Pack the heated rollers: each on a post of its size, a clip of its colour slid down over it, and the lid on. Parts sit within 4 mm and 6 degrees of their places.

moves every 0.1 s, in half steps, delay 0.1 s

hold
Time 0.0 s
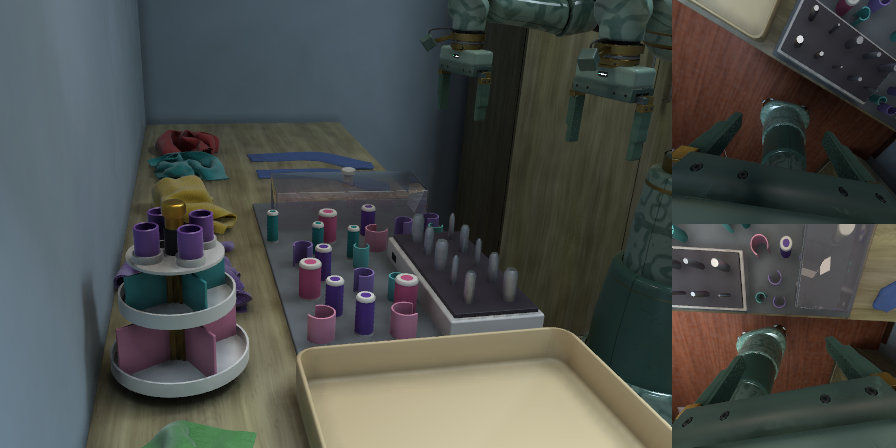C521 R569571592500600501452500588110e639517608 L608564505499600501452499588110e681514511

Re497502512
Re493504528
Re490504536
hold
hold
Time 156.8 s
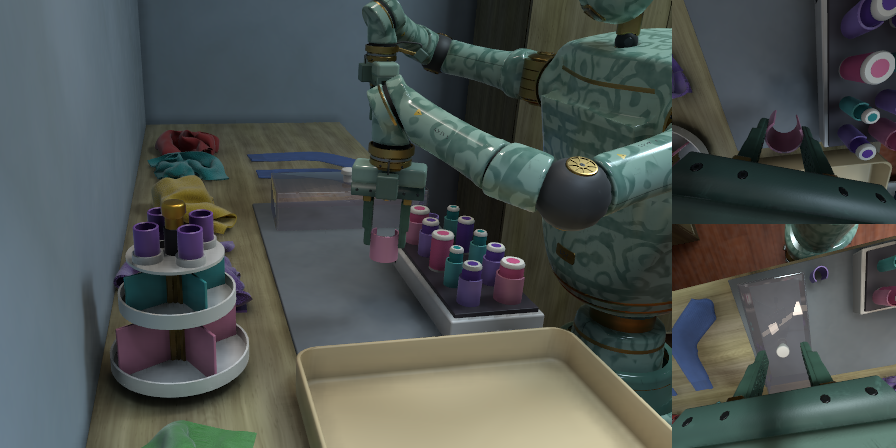C521 R528580608500600500523500403045e565549665 L529602497500600499596500473043e581565449

L549482538500570500500e501508504
L550484540500570498500e499506506
L552486542500568498500e498492502
L554488543500566498500e496490503
L557490545502566498500e495488505
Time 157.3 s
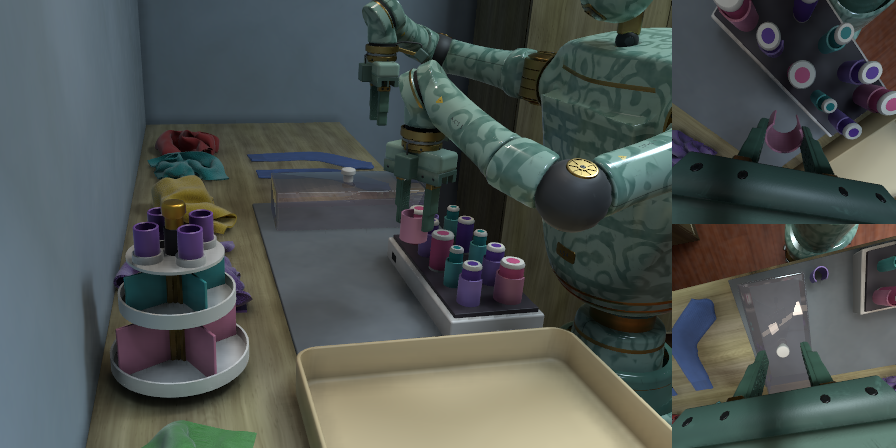C521 R528580608500600500523500403045e565549665 L542598507499600499561500421043e580564450

L557492545502562500500e493488507
L550494540500552500500e494494511
L533496525500532500500
L514498510
hold
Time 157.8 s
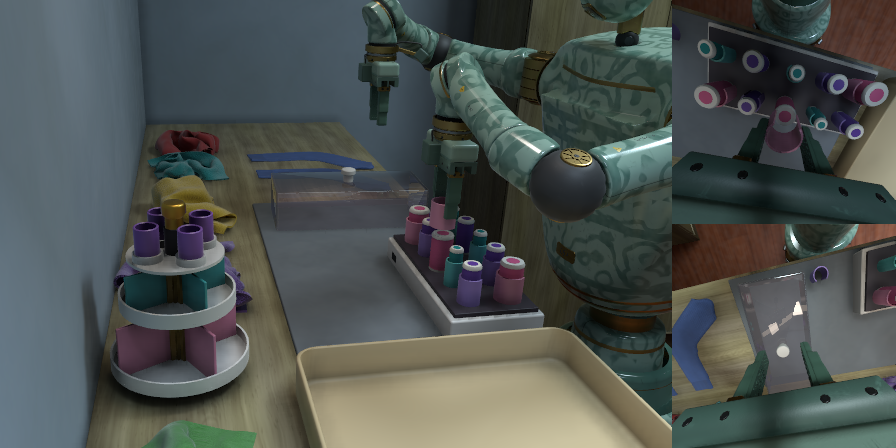C521 R528580608500600500523500403045e565549665 L553597516499600500522500402043e579563451

hold
L500500500
L500500500500500500500
L500508498
L499520496
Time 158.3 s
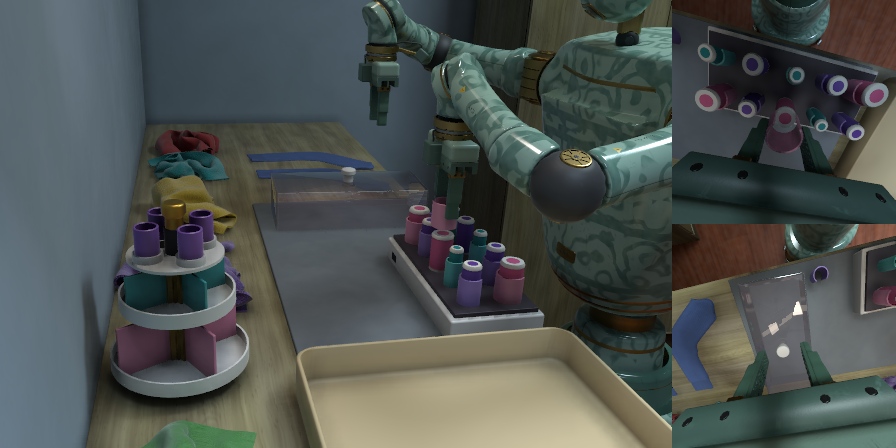C521 R528580608500600500523500403045e565549665 L553598516500600500522500402043e579564451

L501534496
L502544498
L502556500
L502574500
L500580500e518574509
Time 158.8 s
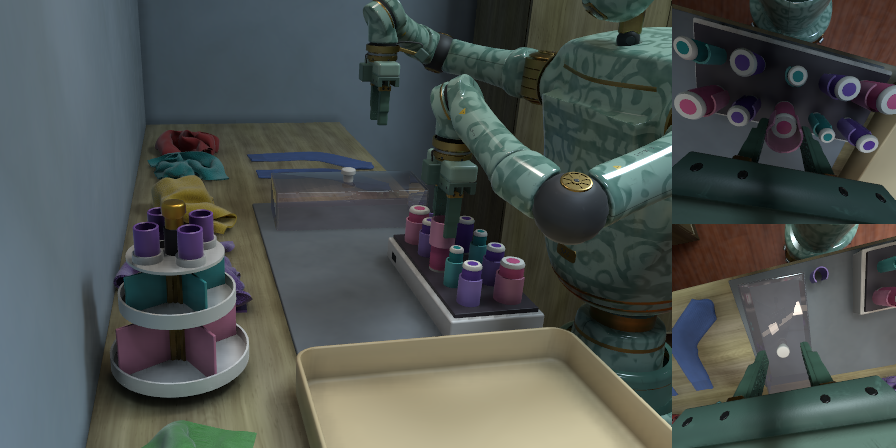C521 R528580608500600500523500403045e566549665 L553609516499600500522501402043e582574451

L502568500e518564509
L502548500e515546507
L500528500
L500512500500500498510
L500504500
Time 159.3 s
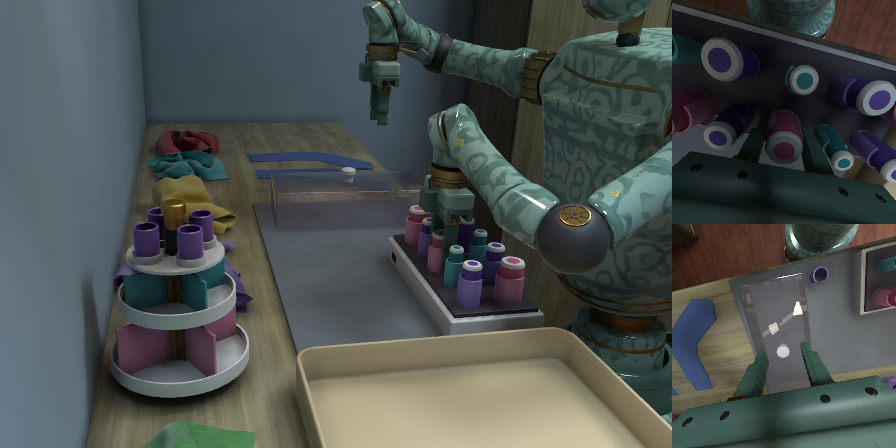C521 R528580608500600500523500403045e565549665 L553618516500600500522500402053e584582453

L500494500
hold
L502494500
hold
hold
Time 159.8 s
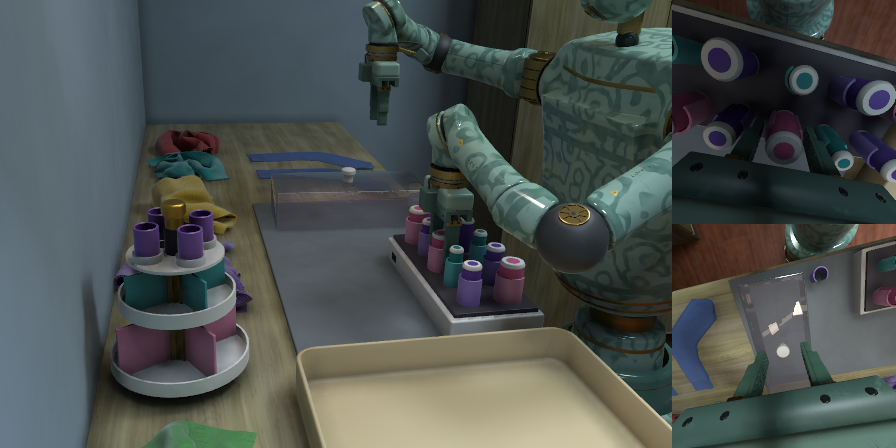C521 R528580608500600500523500403045e565549665 L553617516501600500522500402053e584581453

hold
hold
R502480487500496500500 L500468500
R503466469500490500500 L500434500
R504470440500484502500e466468465 L501410496
R506486416500478500503e453470449 L504404487
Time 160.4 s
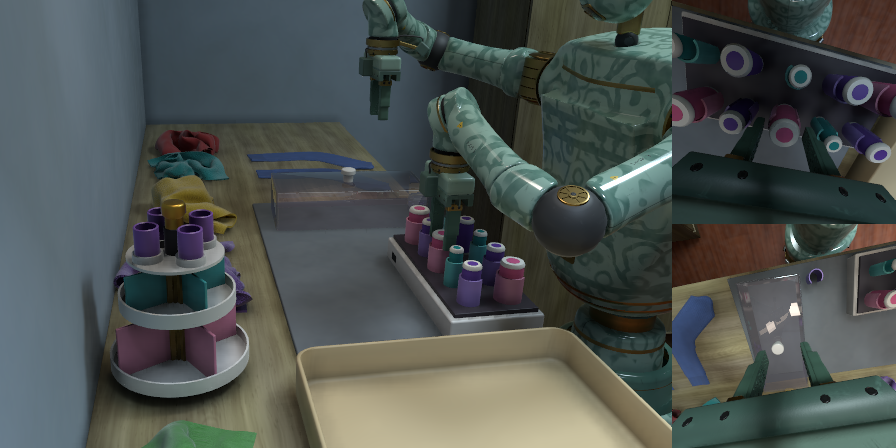C521 R528575602500600500529500404045e561545661 L553605515500600500522500402053e581571451

R508502403500474500500 L508410464
R507514399500472500500 L514424441500500500500e523424445
R507520399500472500500 L518438418
R507524401500472500500 L520452405
R507530401498472500500 L519464399e566462426
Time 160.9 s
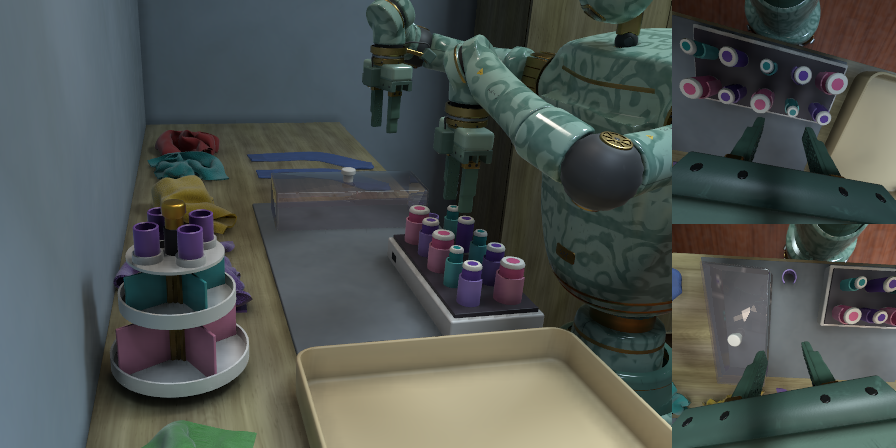C521 R530579576501600501552500414048e547544642 L557587499500600500522500403053e588553437

R506534404498472500500 L521474397
R506536406498472500500 L523480397
R507534410498474500500 L523484397e579484442
R504532420498480502500 L520486395
R503526437498486502500 L522490395
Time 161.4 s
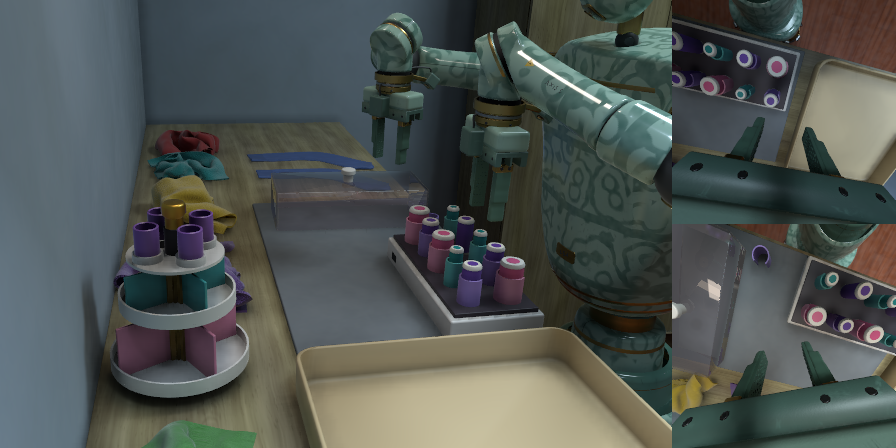C521 R531588552500600501570500429048e538551621 L562582472500600501522501402053e609548420

R502516465 L522492395
R502506489 L520494395e576494469
L521496397
R500500502500500500500 L523496397
R500498500 L522498395
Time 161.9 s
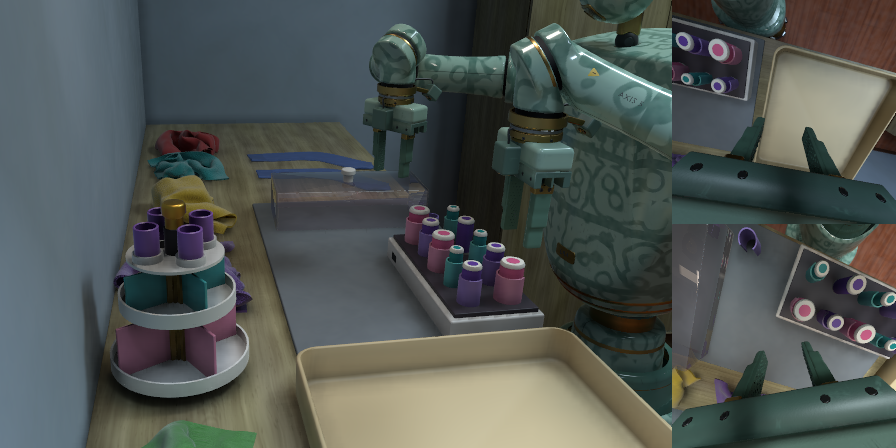C521 R531590547500600500572500431048e537553617 L567580444500600501522501402053e628549412

L523498397
L519498409
L516500426
L509500458
hold
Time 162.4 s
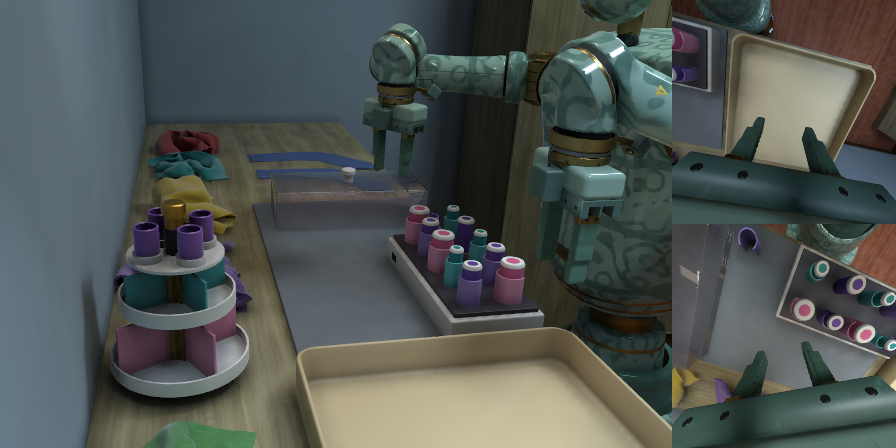C521 R531590547500600500572500431048e537553617 L571580423500600501522501402053e638550410

L500498500
hold
hold
R502488500e505482503 L502488500498500500500e500490502
R502470502e511454504 L502470502e503474504
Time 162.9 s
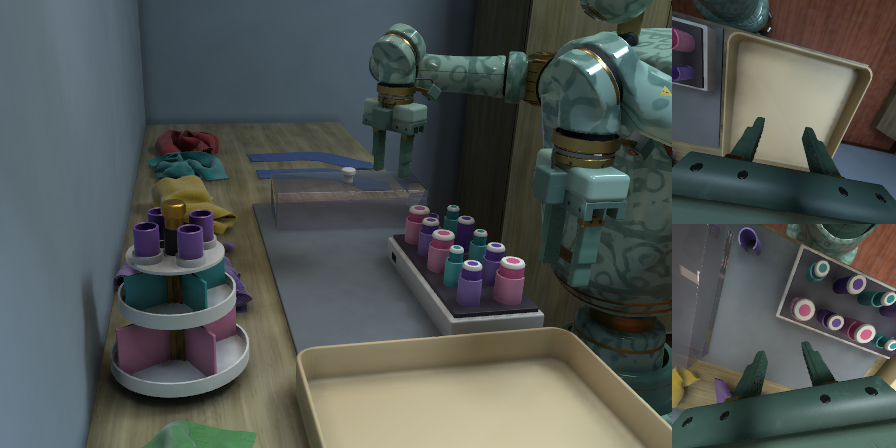C521 R531589547500600500572500431048e538552617 L571579422500600500522500402053e638550410

R502452502e515434505 L505454503e503458506
R504446501e517430503 L504446501e501452506
R502444500e517432503 L502444500e501450506
R500450500e514440502 L500448500e501452506
R500460500e513454502 L500460502e501460506
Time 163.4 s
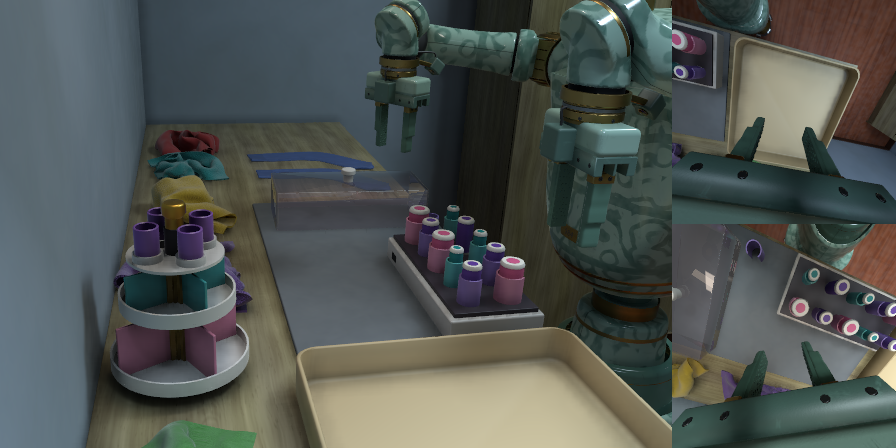C521 R531576547500600500572500431048e542534617 L572566423500600500522500402053e639537412

R500464500e512458500 L500464500e501462506
R498470500e512462500 L498470500e501464506
Re508474501 L498482500e501474504
R500498500
hold
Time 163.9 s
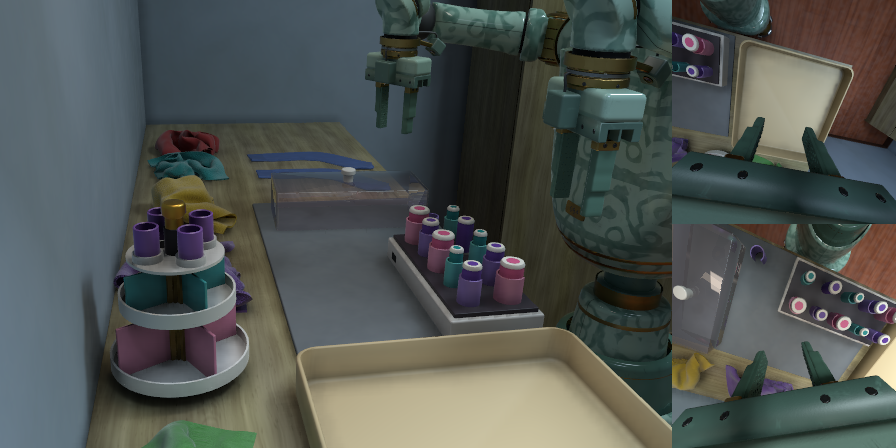C521 R531570547500600500572500431048e544526617 L571560423500600500522500402053e639530413

hold
L502498500
hold
R508514511500502500500
R516538524500508500500
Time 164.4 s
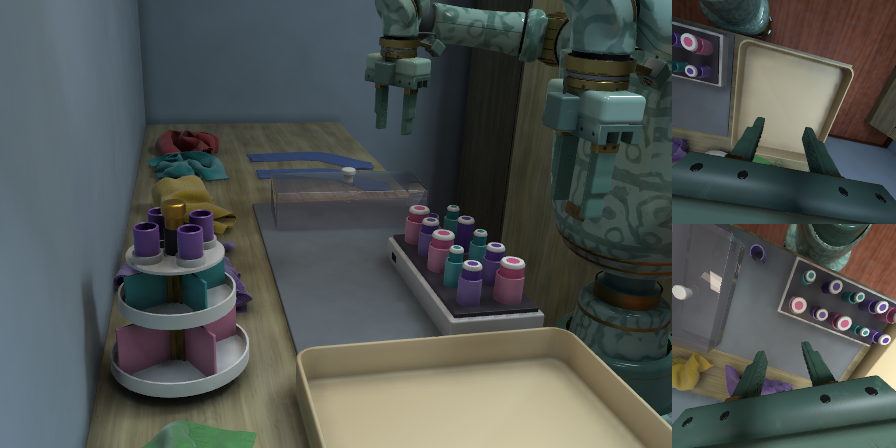C521 R531571548500600500572500431048e544527618 L571560422500600500522500402053e639530413

R525562536500514500500
R530576544500518500500
R533580547500522500500
R533580549500524500500
R535580551500524500500
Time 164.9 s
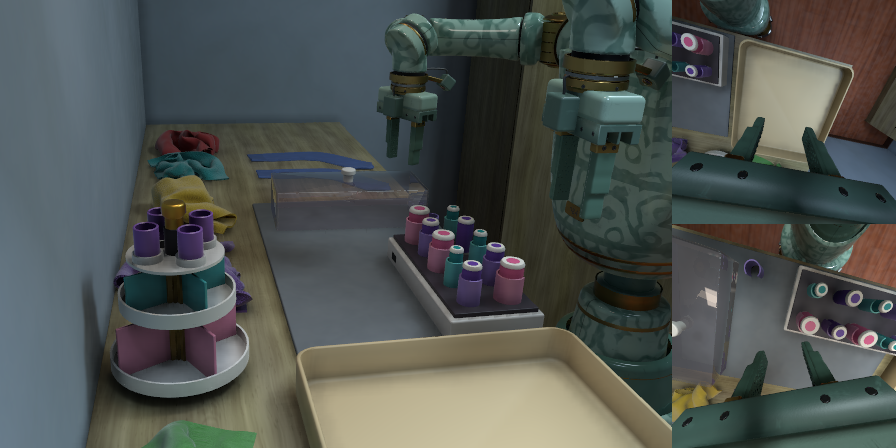C521 R539591559500600500559500419048e547538630 L571560422500600500522500402053e639530413

R536578553500526500500
R538574556500526500500
R541572560500524500500
R543564564498522500500
R546558567500522500500
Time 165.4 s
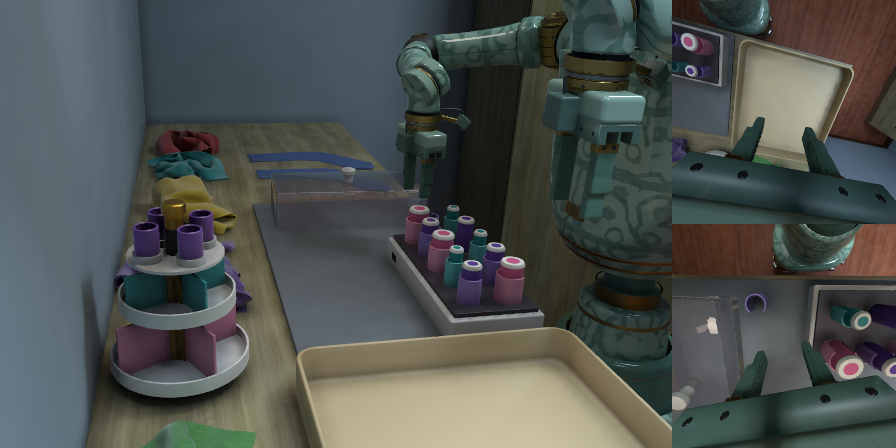C521 R549610574500600500540500408048e556549646 L571560422500600500522500402053e639530413

R544542565500520500500
R540526558500514500500
R527512540500508500500
hold
hold
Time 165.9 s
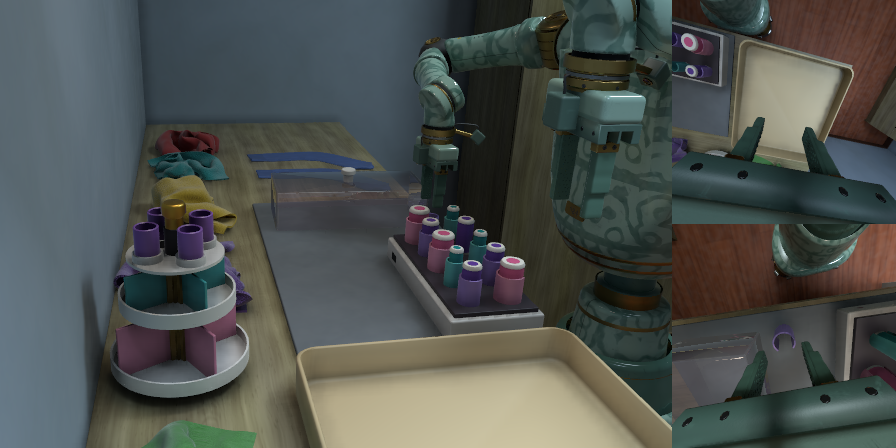C521 R557617586499600500529500404048e565551657 L571560423500600500522500402053e639530413

hold
R502526500500502500500
R502552502
R502554502
R500540500
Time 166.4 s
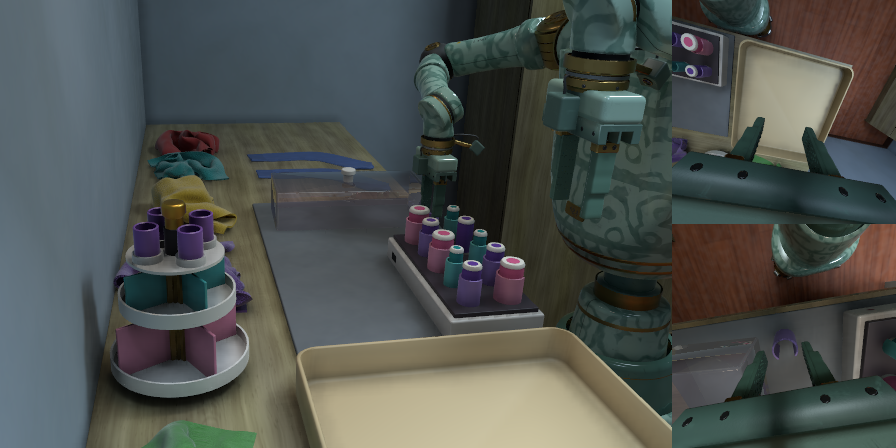C521 R557625586500600500528500404048e565555656 L571560422500600500522500402053e639530413

R500526500
R502516500500500500476
hold
hold
hold
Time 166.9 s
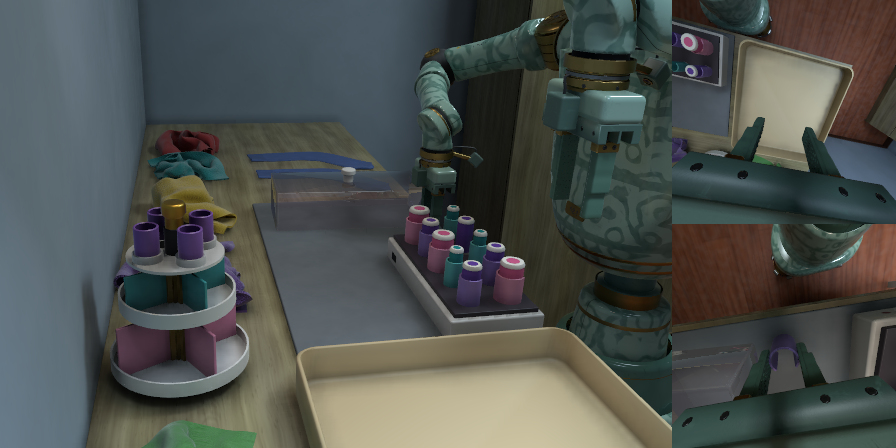C521 R557629586500600500528500404035e566557656 L571560422500600500522500402053e639530413

R500498500500504500500
R502476498500518500500
R501450494500534500500
R502438487500550500500
R503442483500564500500
R504450477500568500500
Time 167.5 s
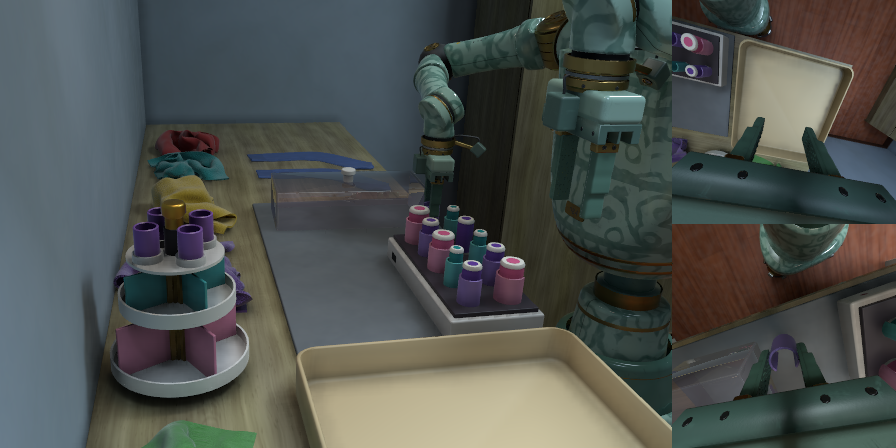C521 R558619584499600500500500400035e563552655 L571560422500600500522500402053e639530413

R505454473500570498500
R507458470500570498500
R507462468500570500500
R507466468500570500500
R506470466500572498500
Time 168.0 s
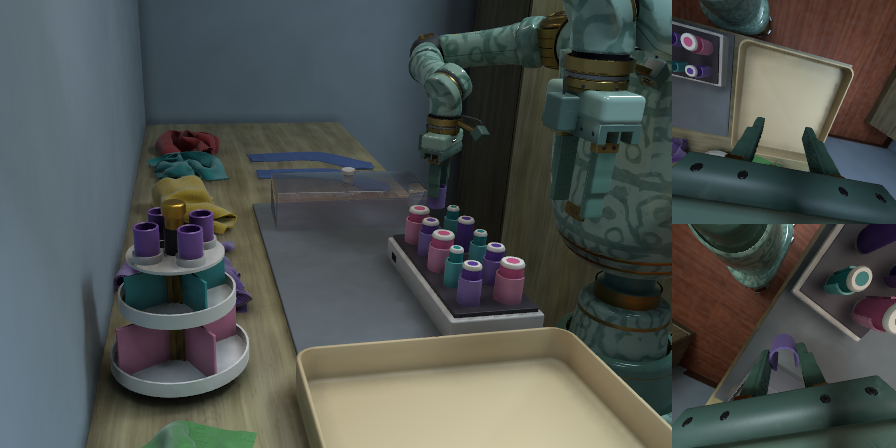C521 R559608577499600500440500420035e556546648 L571560422500600500522500402053e639530413

R506472464500570498500
R506474464500570500500
R508474464500570500500
R508476462500570498500
R507478460500572498500
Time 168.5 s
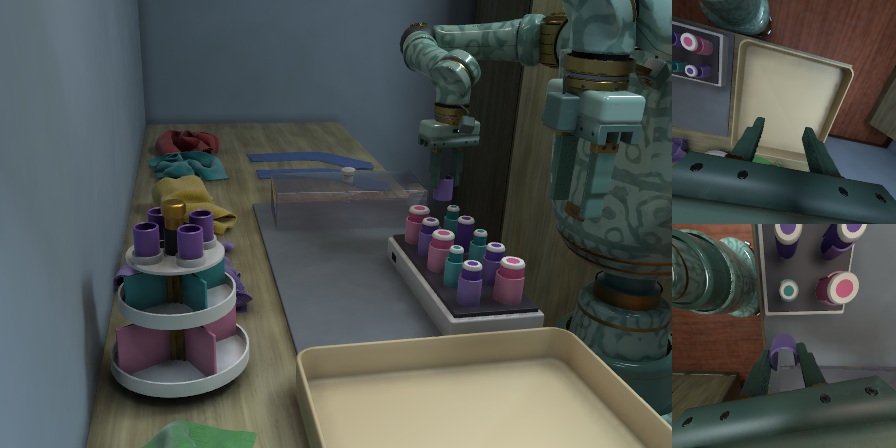C521 R561601567500600501404500471035e550539637 L571560422500600500522500402053e639530413

R507480460500572500500
R509482460500570500500
R509484458500570500500
R509486456500570500500
R509486456498570500500
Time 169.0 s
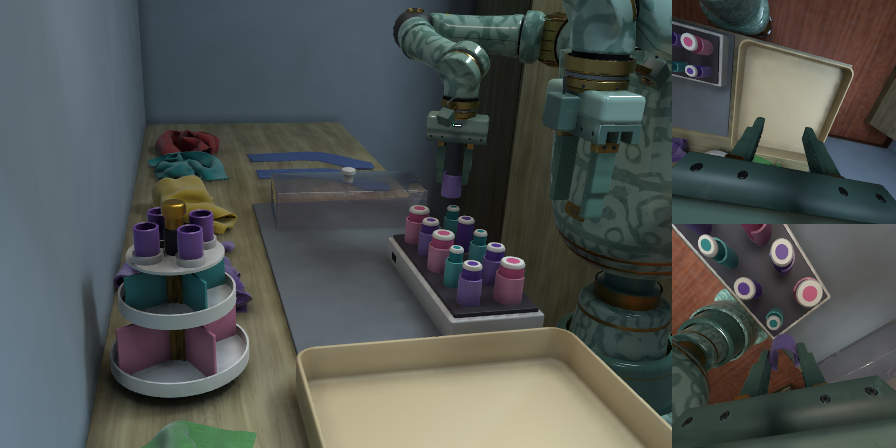C521 R562596556500600501406500535035e545530624 L571560422500600500522500402053e639530413

R508488454498570500500
R510492450498570500500
R509498448500570500500e496484440
R509502446500570498500
R511508447498566498500
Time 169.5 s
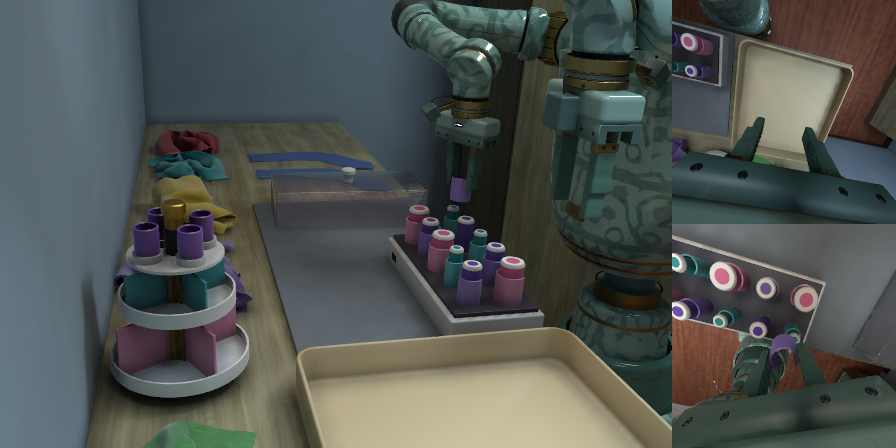C521 R564595543500600501446499584035e544524609 L571560422500600500522500402053e639530413

R510512454498558500500
R507508468498536500500
R502504489500514500500
R500500500500502500500
hold
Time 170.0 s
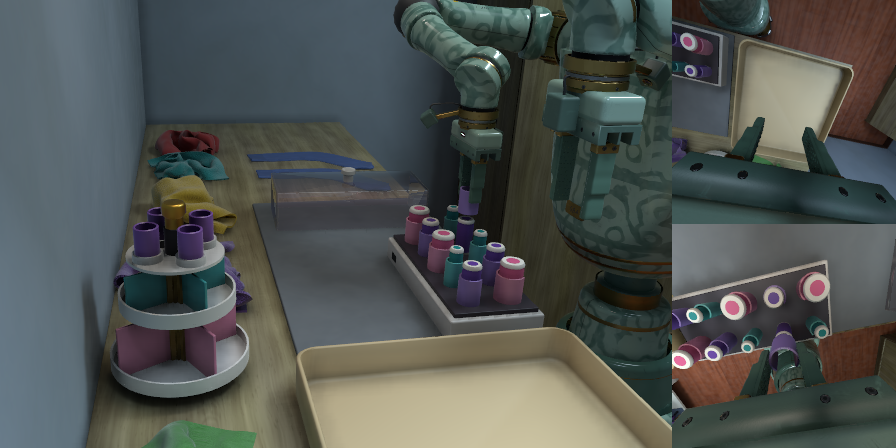C521 R566597535501600500478500597035e544523601 L571560422500600500522500402053e639530413

R500500500
R498514500
R496528501
R498540500
R500550500
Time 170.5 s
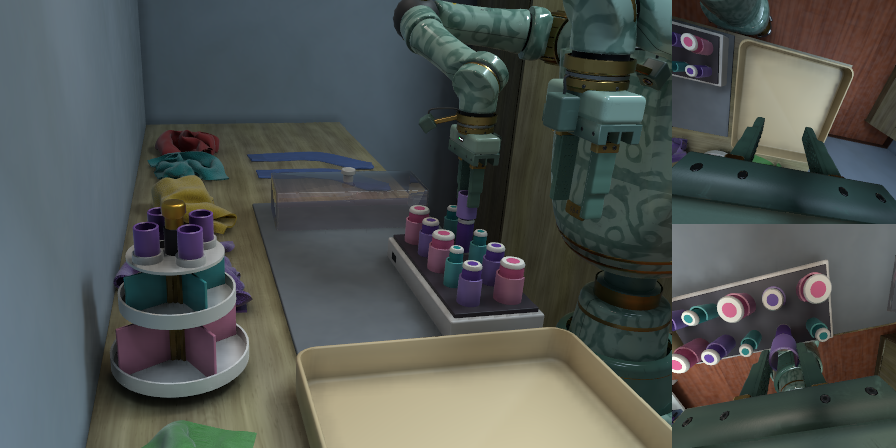C521 R565601535501600500477500597035e544527601 L571560422500600500522500402053e639530413

R500564500
R500576500
R500568500
R500554500e502546500
R500534500
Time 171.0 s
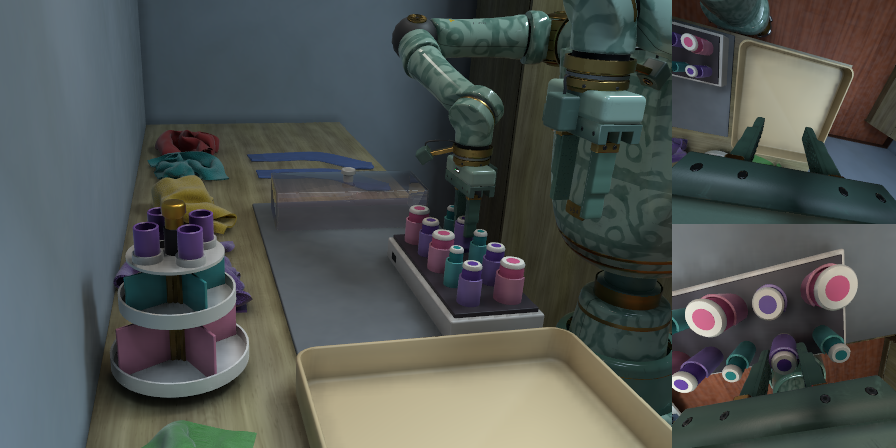C521 R565615535501600501477500597035e544537599 L571560422500600500522500402053e639530413

R498516500498500502510
R498508502
R500500500
R502488500
R502492502500500500500
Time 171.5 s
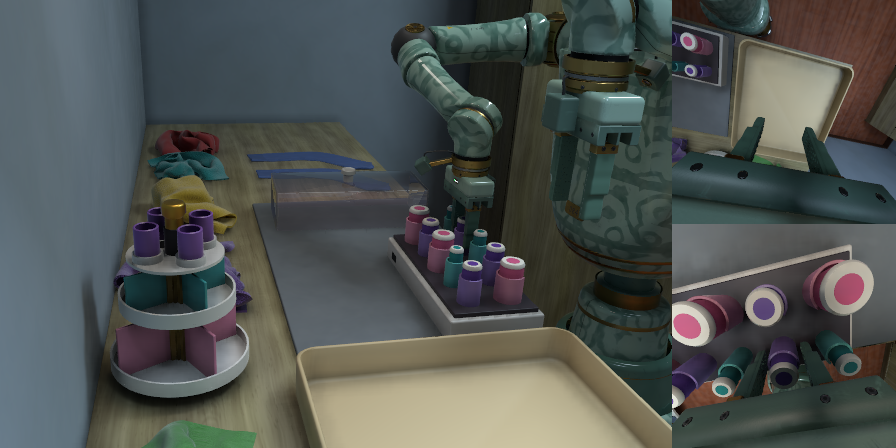C521 R565617535500600500477500597045e544538599 L571560422500600500522500402053e639530413

hold
hold
R500498500
hold
hold
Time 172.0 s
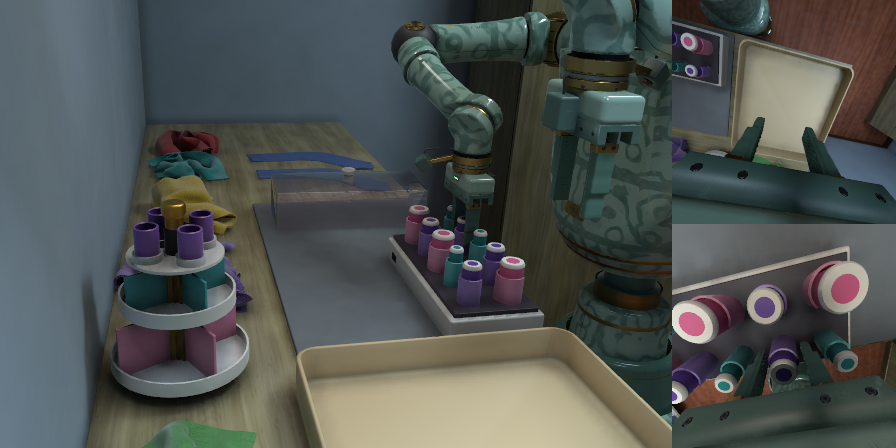C521 R565616535500600500477500597045e544538599 L571560422500600500522500402053e639530413

hold
R500466500
R500430500
R500410502500498500500
R496412511500494500500
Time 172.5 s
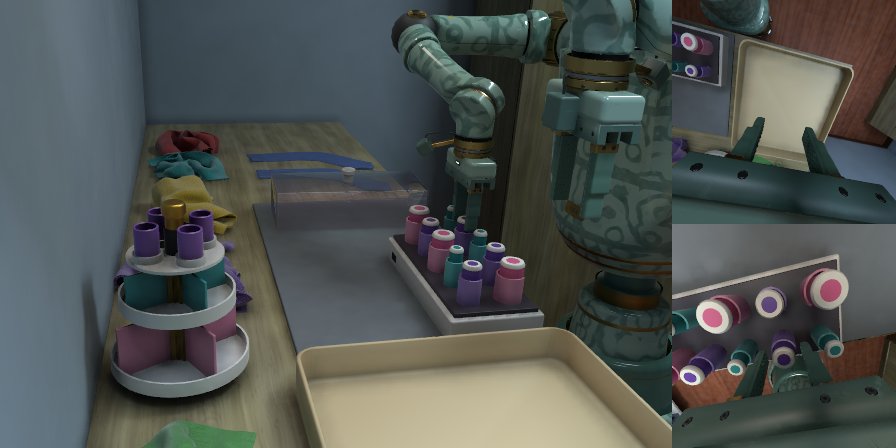C521 R565605535500600500477500597045e543529601 L571560422500600500522500402053e639530413

R476428537500484500500
R456452562500476500500
R443476581502466500500e505506601
R437492592502460500500 L500498502
R435502594502458500500
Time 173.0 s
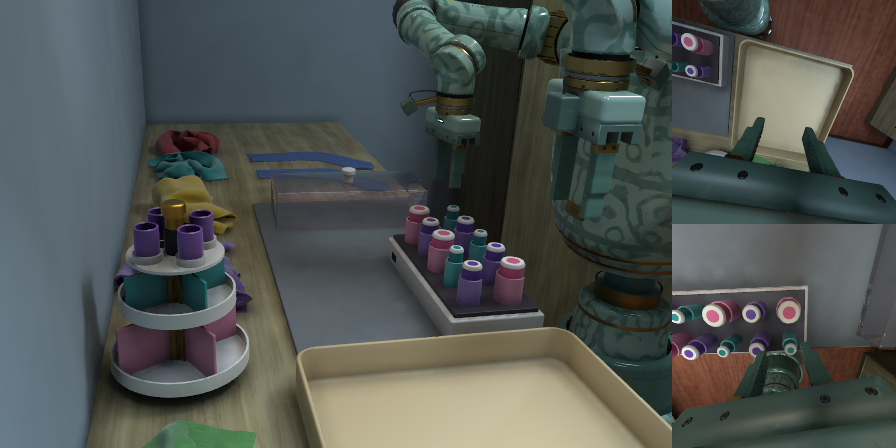C521 R554593551500600500454500589045e545525621 L571560422500600500522500402053e639530413

R435506594500456500503
R437508594500454500500
R435510594502452502500
R435514592502452502500
R435514592502452502500
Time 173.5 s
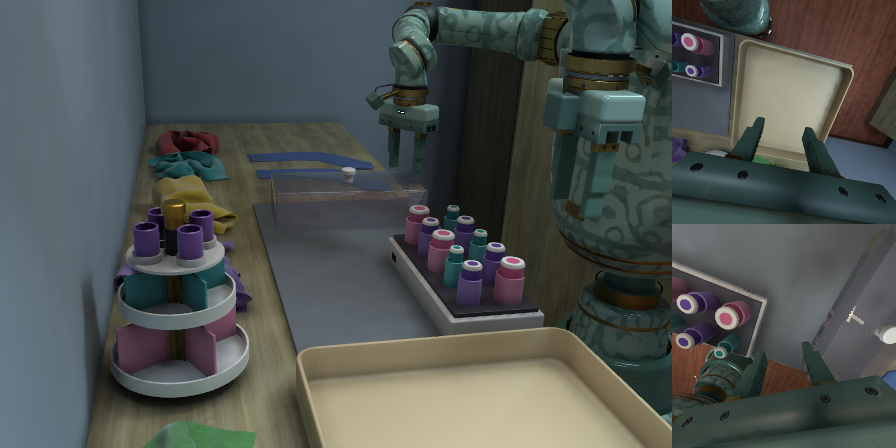C521 R537596575500600500422500562048e554531645 L571560422500600500522500402053e639530413

R437514592500454500500
R437514592500454500500
R435514594500456502500
R436514590502460502500
R443512581502468502500
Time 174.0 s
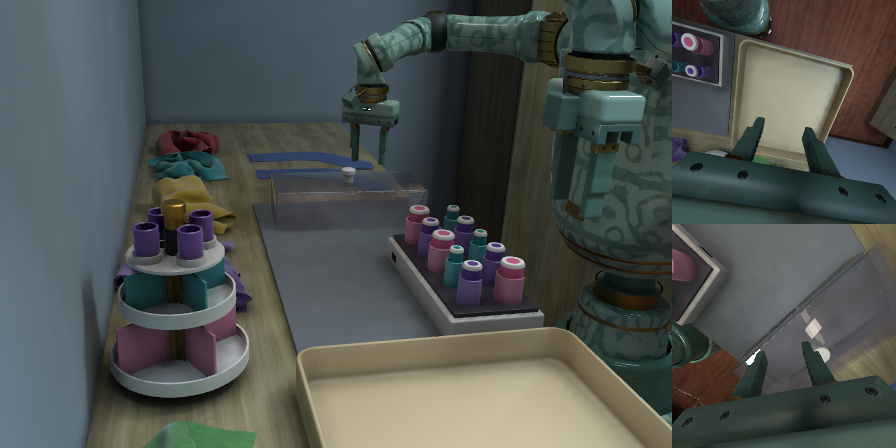C521 R520599600501600500404501527048e562536657 L571560423500600500522500402053e639530413

R453508567500474502500
R472504539
hold
hold
hold
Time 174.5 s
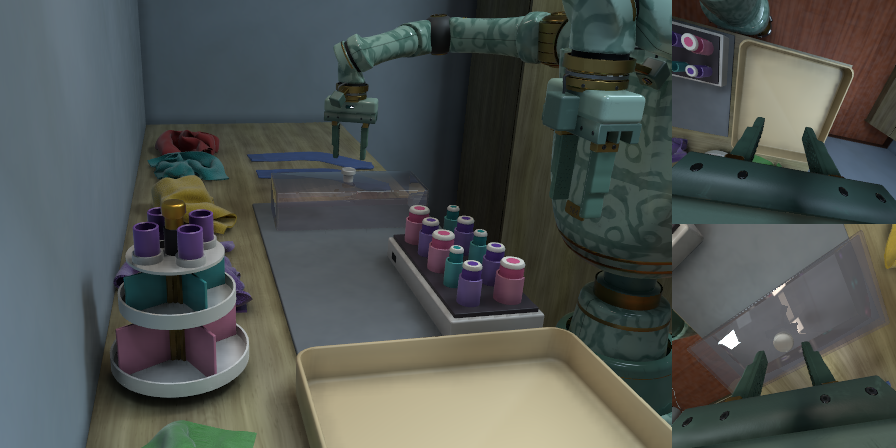C521 R513601609500600500401500516048e564537659 L571560422500600500522500402053e639530413

R502522500
R504544499
R504546501500498500500
R502534500
R500522500500500500500
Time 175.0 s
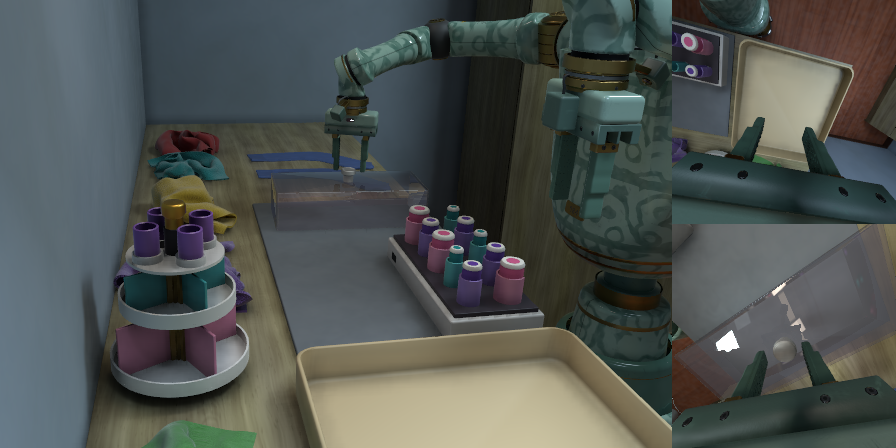C521 R514609609500600500401500515048e564541659 L571560423500600500522500402053e639530413

R500514500500500500472
hold
hold
R502500500
R502494500
R504464497500494500500
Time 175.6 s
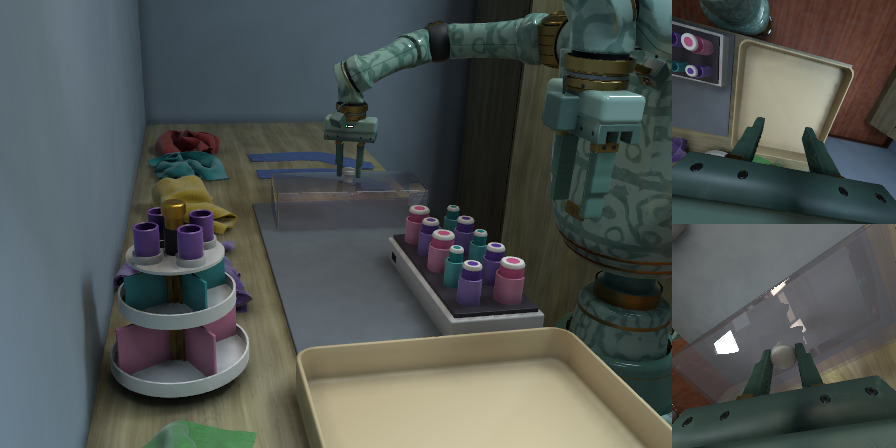C521 R514611609500600500401500515031e564541659 L571560422500600500522500402053e639530413

R507428491500488500500
R514408473500478502500
R523406457500468502500
R532416440500462500500
R538428426500458500500
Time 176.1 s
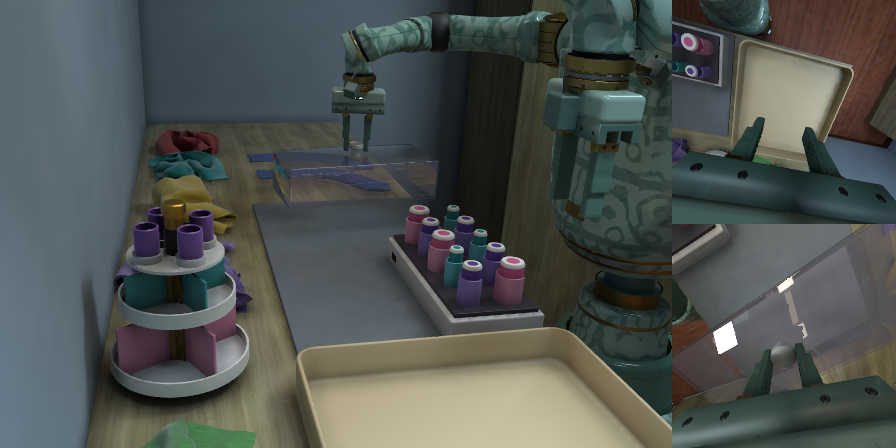C521 R518591601500600501400500492031e562534657 L571560423500600500522500402053e639530413

R543442418500456500500
R545450411500454500500e469474459
R547460411500454500500e467472451
R549466408498452500500
R551472406498452500500
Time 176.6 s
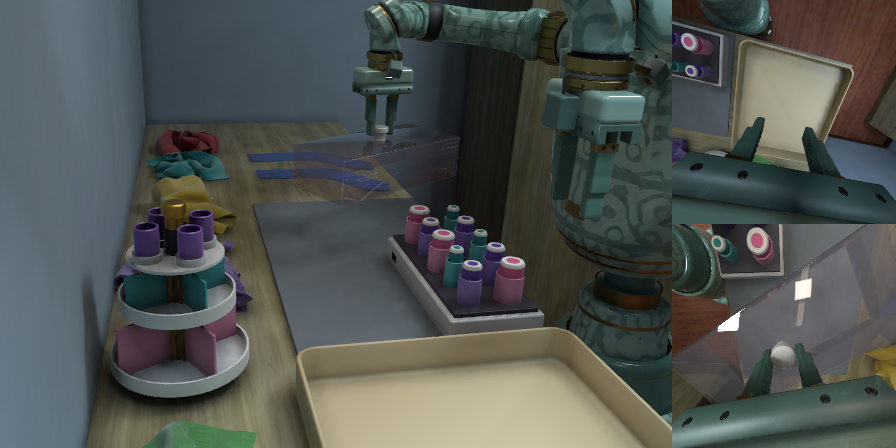C521 R530579578500600501412500452031e554528645 L571560423500600500522500402053e639530413

R550478404500450500500
R549482406500450500500
R551486406500452500500
R553490406498454500500
R552494404498454500500
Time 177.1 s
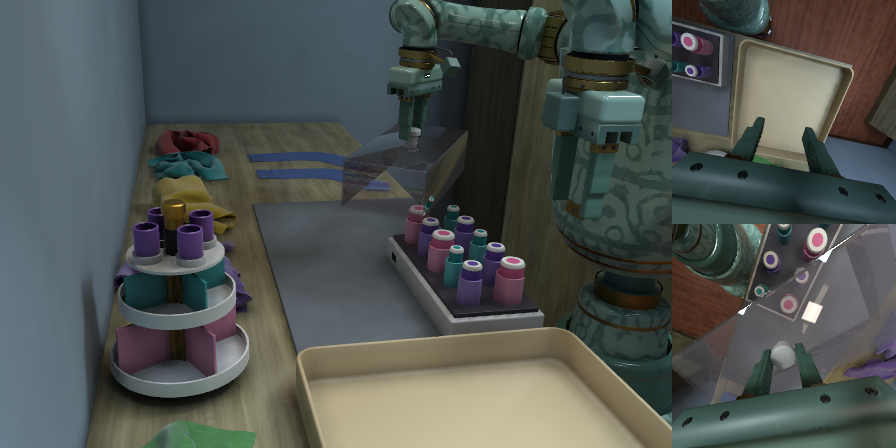C521 R543575552499600501442500418031e546525624 L571560423500600500522500402053e639530413

R550498404500456498500
R550502404500456500500
R550506404498458500500
R551508406498462500500e503524400
R545512417500470500500
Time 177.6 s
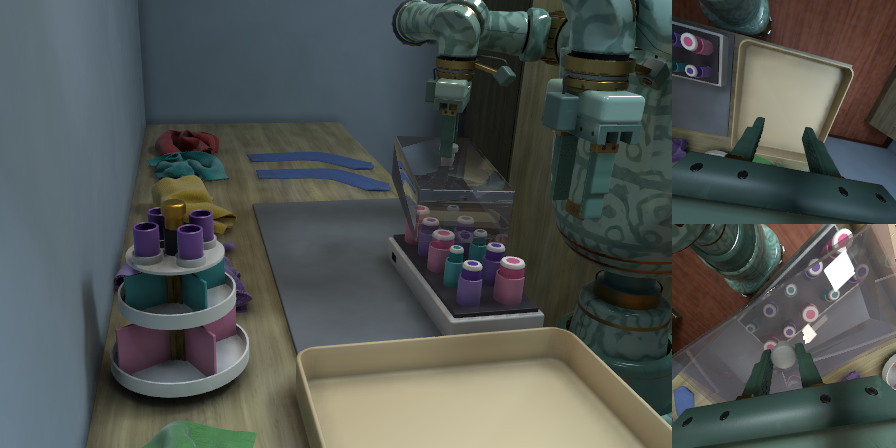C521 R556576527499600501478500402031e544528597 L571560422500600500522500402053e639530413

R535514433500478500500
R520506462498488500500
R506500489498496500500
R500498502
hold
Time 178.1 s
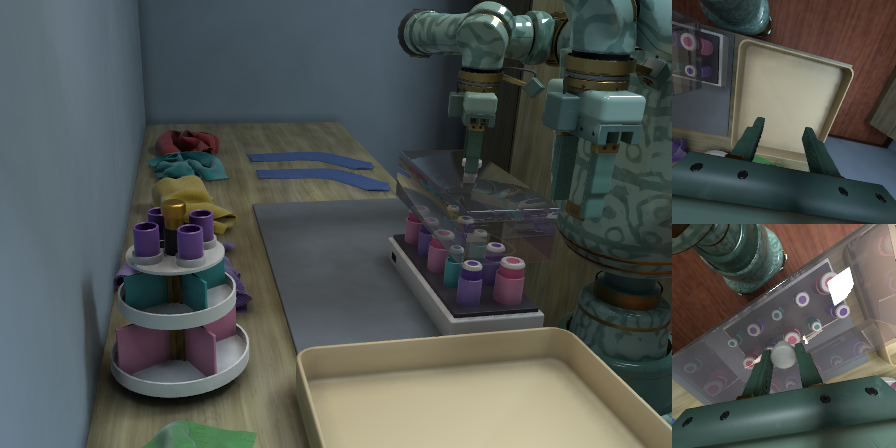C521 R561578518499600500489500401031e545531588 L571560423500600500522500402053e639530413

hold
hold
R498520498
R495546497
R497560496
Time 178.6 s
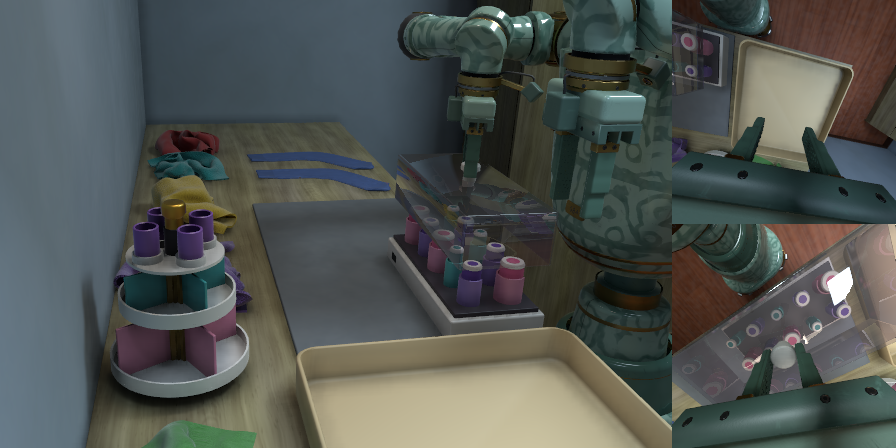C521 R561583517499600500489500401031e545534587 L571560422500600500522500402053e639530413

R500564498
R500558502
R500548502
R500534502
R502524500
